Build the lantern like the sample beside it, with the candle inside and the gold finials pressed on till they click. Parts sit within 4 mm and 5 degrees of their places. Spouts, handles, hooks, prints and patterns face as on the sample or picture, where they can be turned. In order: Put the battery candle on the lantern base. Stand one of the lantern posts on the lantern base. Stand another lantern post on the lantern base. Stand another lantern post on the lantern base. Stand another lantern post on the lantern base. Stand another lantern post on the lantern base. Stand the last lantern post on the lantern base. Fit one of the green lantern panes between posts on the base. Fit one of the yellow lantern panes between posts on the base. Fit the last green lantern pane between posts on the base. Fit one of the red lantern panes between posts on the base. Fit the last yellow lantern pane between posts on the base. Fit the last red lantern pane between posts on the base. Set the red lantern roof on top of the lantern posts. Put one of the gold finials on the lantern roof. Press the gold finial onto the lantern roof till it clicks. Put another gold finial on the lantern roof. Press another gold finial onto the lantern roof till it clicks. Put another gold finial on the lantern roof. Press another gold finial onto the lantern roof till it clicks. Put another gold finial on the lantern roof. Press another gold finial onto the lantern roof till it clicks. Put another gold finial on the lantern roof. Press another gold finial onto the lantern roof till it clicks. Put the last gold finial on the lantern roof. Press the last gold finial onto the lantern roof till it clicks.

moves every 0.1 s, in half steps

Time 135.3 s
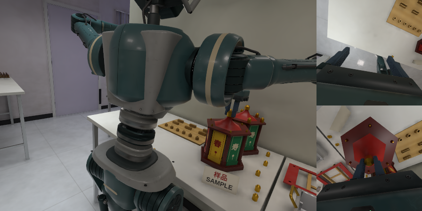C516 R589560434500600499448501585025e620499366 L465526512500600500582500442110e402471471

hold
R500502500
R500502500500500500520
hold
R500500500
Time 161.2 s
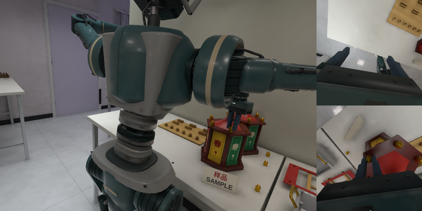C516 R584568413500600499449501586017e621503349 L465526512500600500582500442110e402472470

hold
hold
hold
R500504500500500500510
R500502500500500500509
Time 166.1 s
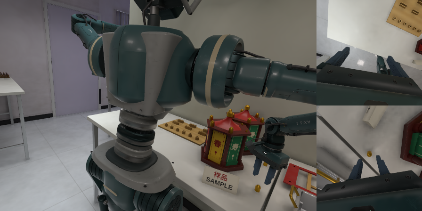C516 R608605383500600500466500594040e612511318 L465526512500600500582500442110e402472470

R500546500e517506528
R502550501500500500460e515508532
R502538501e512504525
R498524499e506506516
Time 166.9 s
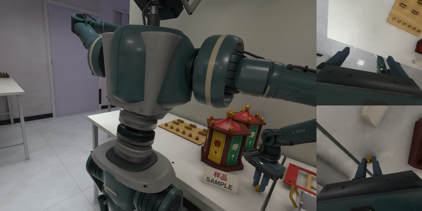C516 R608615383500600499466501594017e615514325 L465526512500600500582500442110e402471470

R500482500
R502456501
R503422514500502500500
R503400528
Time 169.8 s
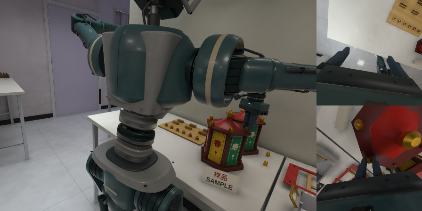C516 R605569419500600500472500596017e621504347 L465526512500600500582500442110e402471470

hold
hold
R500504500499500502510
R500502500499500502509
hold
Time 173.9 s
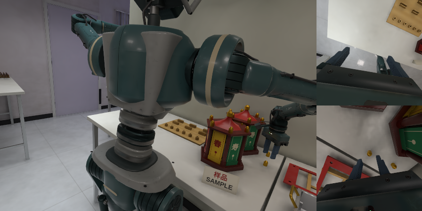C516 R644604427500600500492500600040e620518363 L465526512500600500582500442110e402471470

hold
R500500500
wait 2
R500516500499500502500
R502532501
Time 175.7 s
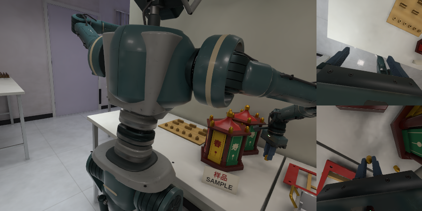C516 R642604426499600499496500600017e620519364 L465526512500600500582500442110e402472471

R468376490500526500500
R462372499498532499500e506440463
R456372511497534501500
R451374522499534502500
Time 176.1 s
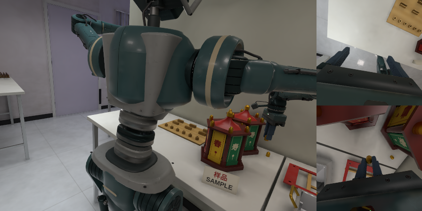C516 R634578427500600499519501598017e621507355 L465526512500600500582500442110e402472470

R444376532499534502500
R435386538500534500500
R418410546500534500500
R410442550500530500500
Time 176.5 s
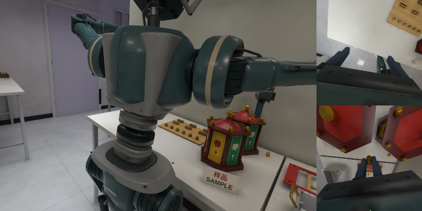C516 R619556435500600500542500591017e621500359 L465526512500600500582500442110e402472470

R424488541499520502500
R452528525
R478538511
R493524503500502500500e500504507
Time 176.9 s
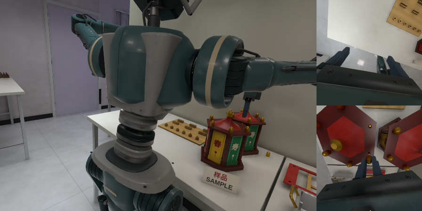C516 R610560440500600499548501588017e620500366 L465526512500600500582500442110e402472470

R500510500e500496500
R500504500
hold
R500500500
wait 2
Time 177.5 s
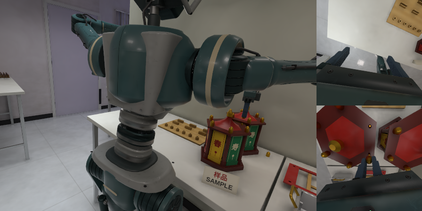C516 R610561440500600499549501587017e620499366 L465526512500600500582500442110e402472471

R500514500502500501500
R501530498
R501538498502500501500
R502534501
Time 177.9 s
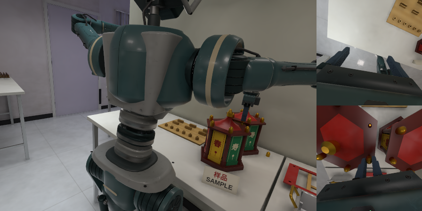C516 R610567440499600500549500587017e620501366 L465526512500600500582500442110e402472471

R500528500
R500520500
R500512500
hold
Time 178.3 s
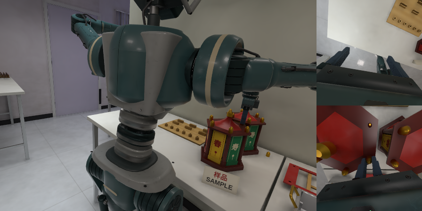C516 R610570440499600500549500587017e620503366 L465526512500600500582500442110e402471470

hold
R500504500499500502510
R500502500500500500509
hold
R501496498
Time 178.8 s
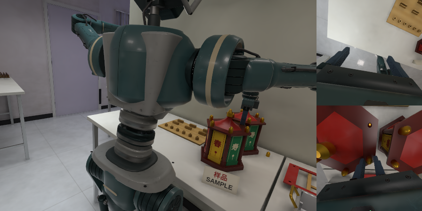C516 R610570440499600500549500587026e620503366 L465526512500600500582500442110e402472471

R501484498
R500470500498498499490
R500466500
R498470499500500500481
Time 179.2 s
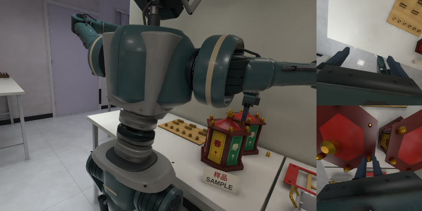C516 R610565440500600500548500588018e620501366 L465526512500600500582500442110e402472470

R498482499
R500492500
R502500501
hold
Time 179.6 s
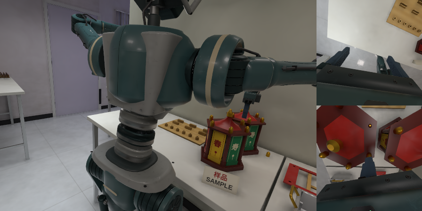C516 R610563440500600500548500588000e620501365 L465526512500600500582500442110e402472470

R500504500
hold
hold
R500508500
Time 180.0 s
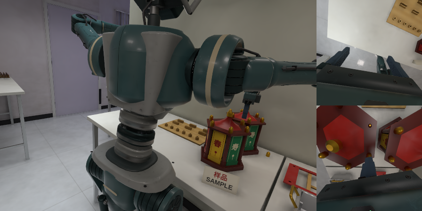C516 R610563440500600500548500588000e620501366 L465526512500600500582500442110e402472470

R500514500
R501518498
R501518498
R499524497
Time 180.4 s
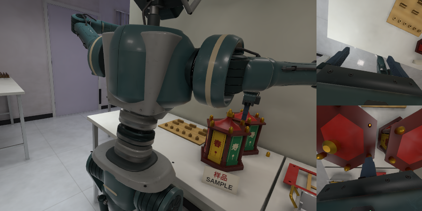C516 R610565440500600501548500588000e620502366 L465526512500600500582500442110e402471471

R499530497
R501536496
R502538494
hold
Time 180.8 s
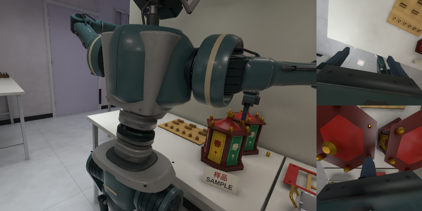C516 R610565440500600502548498588000e620502365 L465526512501600500582500442110e402471471

hold
R502520494
R504498493494500501540
R518468495499504502500
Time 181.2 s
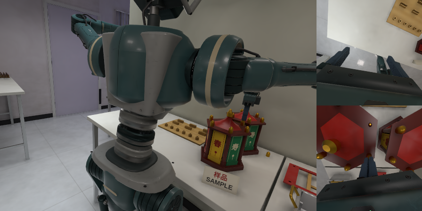C516 R610565439500600500548500588007e620502365 L465526512500600500582500442110e402472471

R533444498502510504500
R563460497510530514500
R592506497517550521500
R603550497525564524500
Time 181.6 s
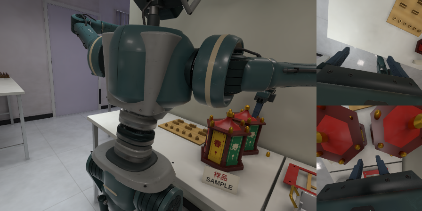C516 R625560439490599510570500572040e621502360 L465526512500600500582500442110e402472470

R599574500528570523500
R592584507533572520500
R589588514533570515500
R588590523537570510500e497540486
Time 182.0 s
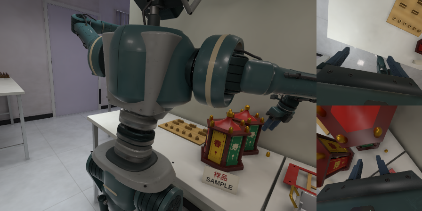C516 R645578441489592537596500528040e621511354 L465526512500600500582500442110e402472470

R588590531537570506500
R580588532535564502500
R565584529530552499500
R541576521518534498500
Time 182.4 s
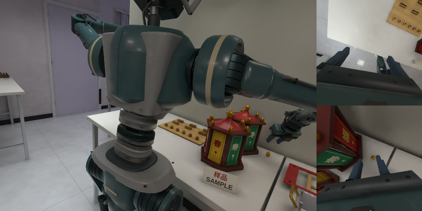C516 R660596447508581558599500486040e620521355 L465526512500600500582500442110e402472470

R520564513508516498500
R507542507
R501524503
hold
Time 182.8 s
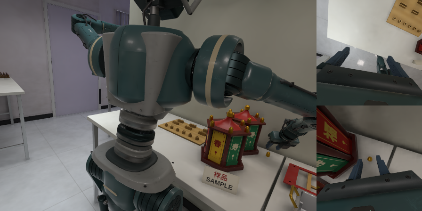C516 R661604448510580559598500483040e619527359 L465526512500600500582500442110e402472470

R499502502
hold
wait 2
R498516503
R499532509
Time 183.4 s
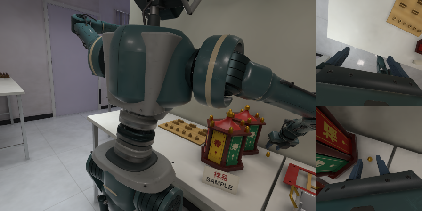C516 R661605449510580559598500483040e618528360 L465526512500600500582500442110e402472470

R499548512
R503550514500502500460
R502542511
R502524508
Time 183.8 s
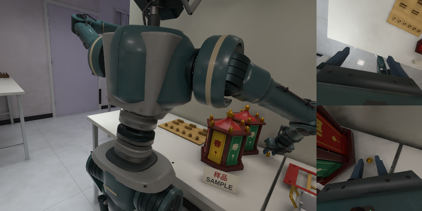C516 R661615451510580559598500482030e615535367 L465526512500600500582500442110e402472470

R501510503
hold
hold
R497484498
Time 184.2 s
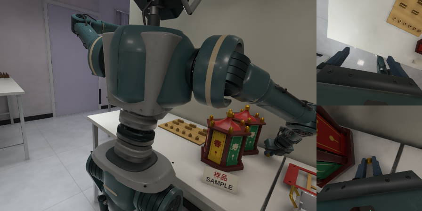C516 R661616452511580559598500482017e615535367 L465526512500600500582500442110e402472470

R490462493498498499500
R472434481500490500500
R449418468500480500500
R433406460500470500500
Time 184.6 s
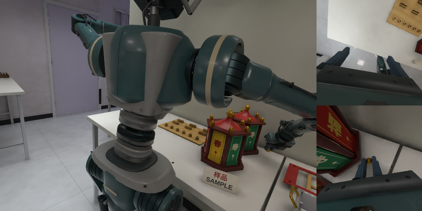C516 R656604448507580560599499489017e619526357 L465526512500600500582500442110e402472470

R420400461500462500500
R415398469499456502500
R414396478501456503500
R415394491501456503500
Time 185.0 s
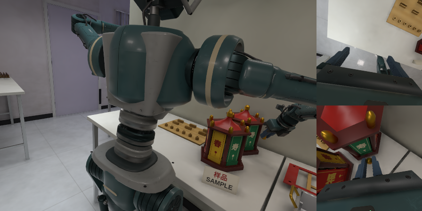C516 R639583441490580559599500517017e620516341 L465526512500600500582500442110e402472470

R412396501500454500500
R408398515500454500500
R406404525499456502500
R399416538499456502500
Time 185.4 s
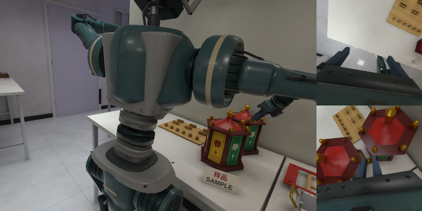C516 R620562443472580553588500547017e620511341 L465526512500600500582500442110e402472470

R395436548500456500500e511480558
R392464553500462500500
R399492553499468502500
R427522540501480503500
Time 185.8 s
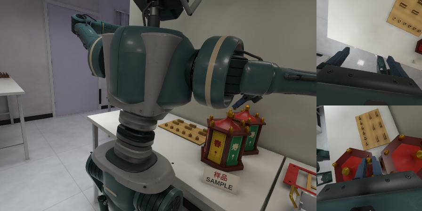C516 R598553453458580542572501569017e621509354 L465526512500600500582500442110e402472470

R460540524502492501500
R484538509
R496522502
R500510500500500500500
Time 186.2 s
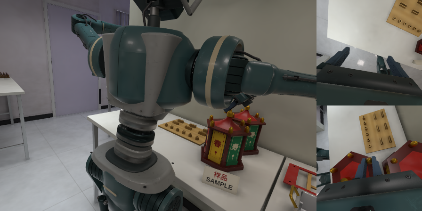C516 R593560456456580541569501572017e621511358 L465526512500600500582500442110e402472470

hold
hold
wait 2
R503514499
R503528499
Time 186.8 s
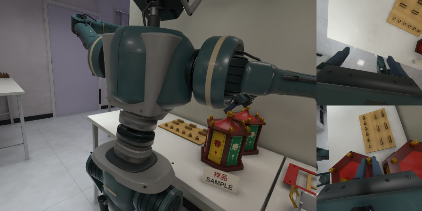C516 R593561456456580541569501572017e621512358 L465526512500600500582500442110e402472470

R503536499
R503534499
R501528498
R500520500
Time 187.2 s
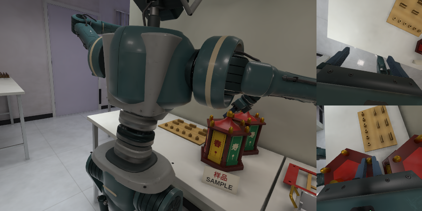C516 R594568455456580541569501572017e621514358 L465526512500600500582500442110e402472470

R500510500
hold
hold
hold
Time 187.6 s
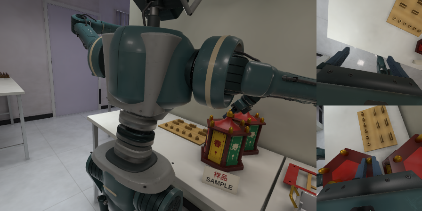C516 R593569455456580542569500572017e621515358 L465526512500600500582500442110e402472470

R501504498500500500510
R501502498500500500509
hold
R500496500
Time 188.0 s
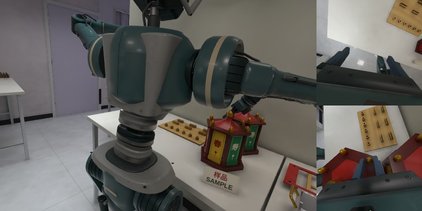C516 R594569455456580542569501572026e621515358 L465526512500600500582500442110e402472470

R500482500
R500468500497500498500
R500470500486500485500
R498480499471500471500
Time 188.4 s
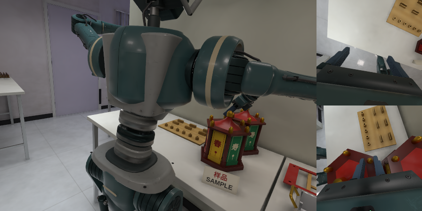C516 R594565455459583538569501572026e621512359 L465526512500600500582500442110e402472470

R501492498461500461500
R504498498459500458500
R505500496460500459500
R503498495464500464500
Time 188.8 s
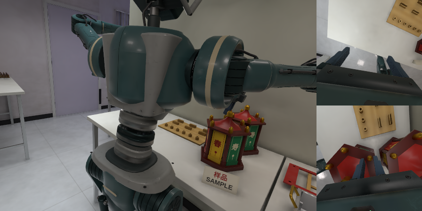C516 R594563455486598513569500572026e619503375 L465526512500600500582500442110e402472470

R502498497475502473500
R501498498486500485474
R501500498494500494500
R501500498
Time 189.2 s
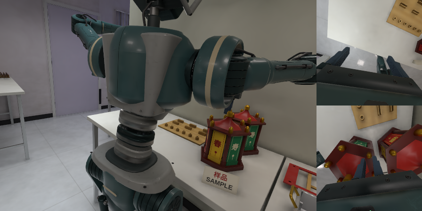C516 R595563454500600500570500572016e616500382 L465526512500600500582500442110e402472470

hold
hold
hold
hold
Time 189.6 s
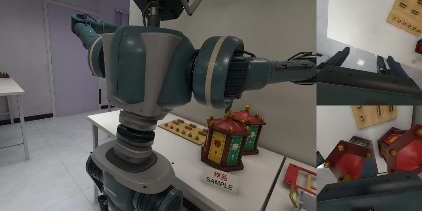C516 R595563454500600500569500572000e616500382 L465526512500600500582500442110e402472470

R500504500
R500508500
R500514500
R500520500
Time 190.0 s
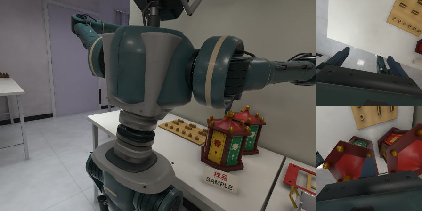C516 R595565454500600501569500572000e616500382 L465526512500600500582500442110e402472470

R498524499
R499530497
R501536496497500501500
R503542495
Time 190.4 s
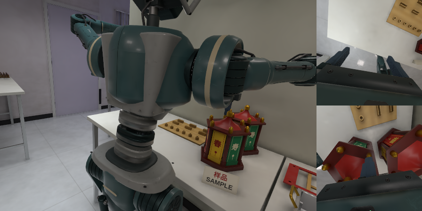C516 R594565454500600502570498572000e616501382 L465526511500600500582500442110e402472470

hold
R502542494
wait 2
R502524494e498500506
R501504496494500501540
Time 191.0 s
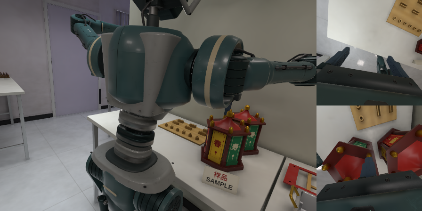C516 R594565454500600502570499572000e616501382 L465526511500600500582500442110e402472470

R497472505496500499540
R486440517497500501540
R464424546500500500540
R448434573500500500540
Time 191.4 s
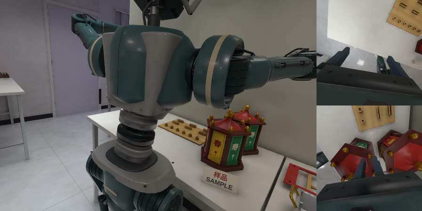C516 R591555458500600500570500572026e614496387 L465526512500600500582500442110e402472470

R438448591498500499540
R433458595500500500540
R434466593500500500536
R439472587
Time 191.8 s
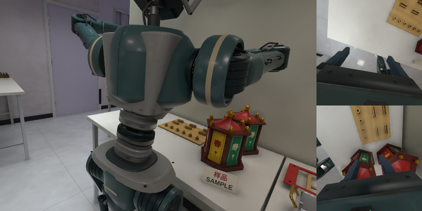C516 R577546478500600499570501572062e600492406 L465526512500600500582500442110e402471470

R453480570
R466486550
R481492531503500499500
R490496515
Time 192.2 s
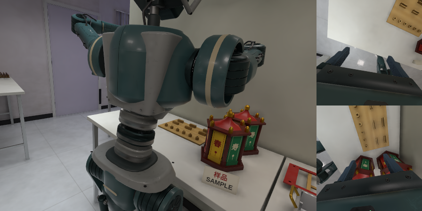C516 R569543489500600499570500572080e588491416 L465526512500600500582500442110e402471470

R498498506
hold
hold
hold
